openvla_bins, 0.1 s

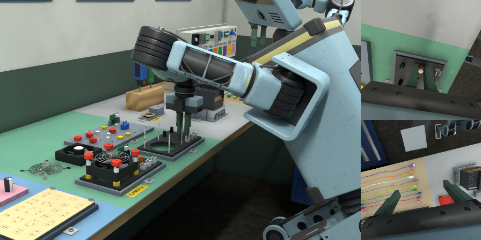R 328 -326 1853, -4 96 28, -46 23 -86, 110. L 9 38 1434, -4 96 28, 89 16 -44, 14. Base. Camera 470, 4 -96 -28

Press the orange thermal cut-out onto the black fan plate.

128 128 128 128 128 128 255 128 128 128 128 128 128 0 128 128 128
